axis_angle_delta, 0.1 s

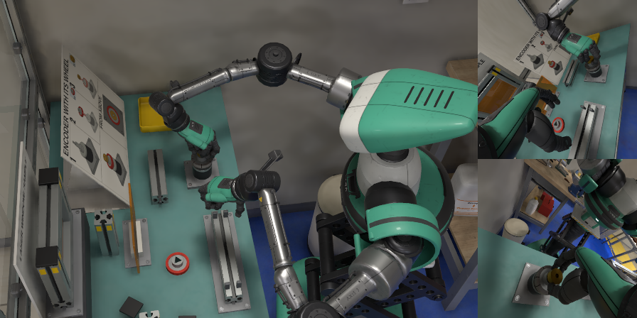R 511 -179 110, 1 2 -100, -100 9 -1, 23, tips 17 28 124, 24 67 126, 6 65 125, -11 43 56, -22 42 51. L 440 65 203, 0 0 -100, -87 50 1, 68, tips 15 -5 124, 24 -88 126, 6 -89 126, -10 -40 66, -22 -39 60. Base. Camera 437 942 1502, -2 -62 -78, -100 -2 4

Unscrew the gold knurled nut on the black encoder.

right position: -0.1 -0.1 0.2; rotation: -0.06 0.03 1.00 17.0; gripper: 0.9; thumb: 0.0 1.5 -0.5; index: -0.2 -1.2 -0.3; middle: 0.0 -0.6 -0.2; ring: 0.0 0.0 0.0; little: 0.1 -0.1 0.0
left position: 0.0 0.0 0.1; rotation: -0.77 -0.63 -0.11 0.1; gripper: 6.9; thumb: 0.0 0.0 0.0; index: 0.0 0.0 0.0; middle: 0.0 -0.1 0.0; ring: 0.0 0.0 0.0; little: 0.1 0.0 0.0
base: 0.0 0.0 0.0
